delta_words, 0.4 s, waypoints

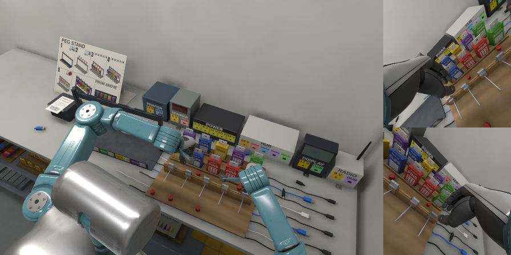R 233 805 540, 2 100 3, 41 -3 91, 22, tips 15 28 124, 21 64 125, 4 66 125. L 14 789 639, -1 100 0, -45 -1 -89, 15, tips 15 -33 123, 21 -62 125, 4 -64 125. Base. Camera 948, 3 70 72, 100 -5 0

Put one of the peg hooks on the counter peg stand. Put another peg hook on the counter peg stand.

R right 6 down 42 away 15 tipnear 2 ccw 2 tipleft 1 close 4t500501500i500499500m500497501 L right 17 down 58 away 8 tipaway 0 open 2t500503500i500499500m500501500
